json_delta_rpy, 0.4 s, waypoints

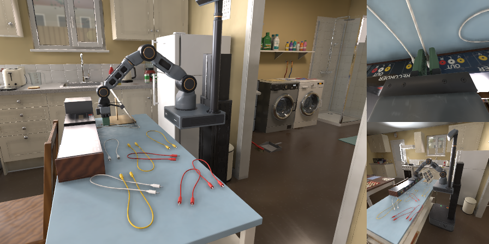R 574 8 79, -1 -1 -100, -2 100 -1, 11. Base. Camera 658 1391 472, -37 -89 -28, -92 38 1

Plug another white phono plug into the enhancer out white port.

{"arm": {"position": {"x": 2.2, "y": 53.5, "z": -9.8}, "rotation": {"roll": -0.1, "pitch": 0.0, "yaw": 0.1}, "grip": 0.00}}
